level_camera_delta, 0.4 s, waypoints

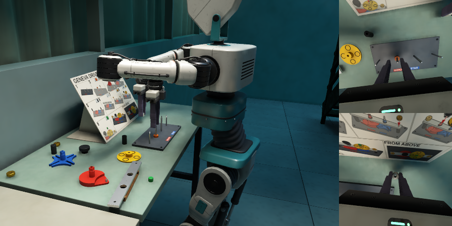R -134 487 1467, -1 100 0, 32 0 95, 22. L -54 459 1238, 0 100 1, 27 -1 96, 35. Base. Camera 541, 1 31 95, 100 -3 0

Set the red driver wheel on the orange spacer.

R561454417500531499480 L454462417499501500500 B500500500
